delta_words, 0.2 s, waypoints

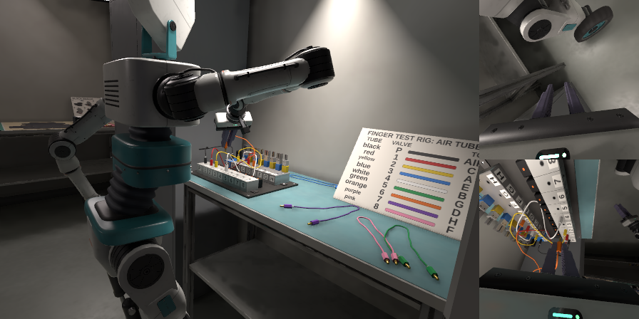R -45 184 1127, -18 70 69, -94 7 -32, 12. L -468 695 1182, 51 85 13, -84 52 -16, 30. Base. Camera 1207, 1 21 98, 100 -5 0

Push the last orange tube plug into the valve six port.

R right 27 down 16 near 38 tipaway 2 cw 5 tipleft 3 close 12 L right 0 tipaway 0 B500500500
